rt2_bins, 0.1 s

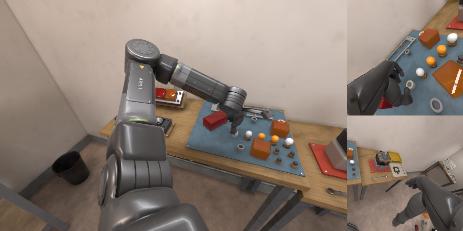R 433 -57 337, 0 0 -100, 100 0 0, 96, tips 15 -12 123, 21 106 124, 4 106 125, -13 107 122, -28 104 102. L 455 422 42, 0 0 -100, -84 -54 0, 20, tips 16 -22 106, 17 -71 107, 6 -44 74, -10 -40 66, -21 -39 60. Base. Head 69 36. Camera 65 84 484, 25 76 -61, 93 -36 -8

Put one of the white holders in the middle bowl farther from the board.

0 128 128 128 128 128 128 0 128 128 128 128 128 128 128 128 128 128 128 128 128 128 128 127 128 125 128 128 128 201 128 128 128 128 128 128 128 128 128 128 128 128 128 128 128 128 128 128 128 128
